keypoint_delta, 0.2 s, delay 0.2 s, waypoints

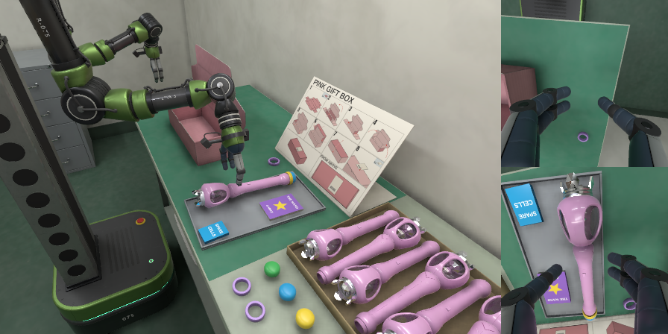R -49 524 703, 0 100 0, -39 0 92, 66, tips 0 -42 146, 12 42 147, -12 42 147. L -434 475 1377, 4 100 -8, -45 8 89, 39, tips 0 28 145, 12 -28 146, -12 -28 146. Base. Camera 628, 0 58 81, 100 0 0

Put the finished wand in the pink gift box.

R498556498502500496498500504t500500500i500499500m500500500 L500500500499500504503499496t500500501i500501500m500501500 B500501500
